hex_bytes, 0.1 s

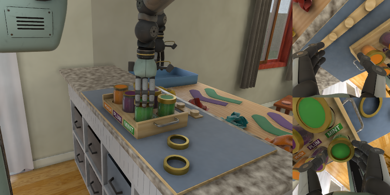R 3 270 744, 0 100 0, 4 0 -100, 66, tips 0 -43 145, 23 35 146, 0 40 147, -23 34 146. L 56 235 1090, 0 100 -1, -22 0 -98, 86, tips 0 53 145, 23 -51 146, 0 -51 147, -23 -51 146. Camera 399, 1 34 94, 100 -4 0

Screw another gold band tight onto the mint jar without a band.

7FE7FC8077FA802A4A98E8008008008008008008008008008008008007FB8007FE8008008004FA800800800800800800800800800800800800
